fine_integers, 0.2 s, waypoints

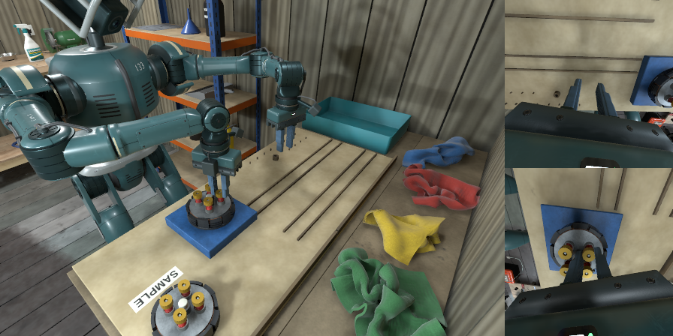R 489 7 122, 0 0 -100, 94 33 0, 21. L 522 247 163, 1 -1 -100, -20 -98 1, 28. Base. Camera 917 -359 567, -54 63 -56, 76 65 -1
48946,676,12207,18179,25612,-22,2144,52250,24709,16347,31196,-3140,94,2789,0,0,0

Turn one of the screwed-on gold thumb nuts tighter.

48957,656,12113,18339,25600,-63,3668,52259,24707,16346,31197,-3140,93,2790,6,7,-1
